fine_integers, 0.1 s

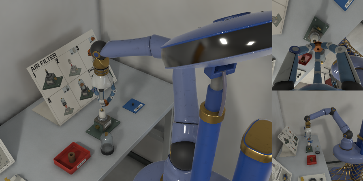R 513 -104 160, -1 1 -100, -100 -5 1, 20, tips 0 -16 147, 17 10 147, -16 9 147. Base. Camera -275 736 1138, 46 -63 -63, -81 -59 0
51334,-10410,16018,22761,-21611,-254,1979,0,-1647,14661,1669,976,14650,-1552,887,14669,0,0,0

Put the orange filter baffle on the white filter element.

52257,-9615,14393,24271,-20017,-228,503,0,-760,14279,474,309,14037,-339,210,14069,0,7,0
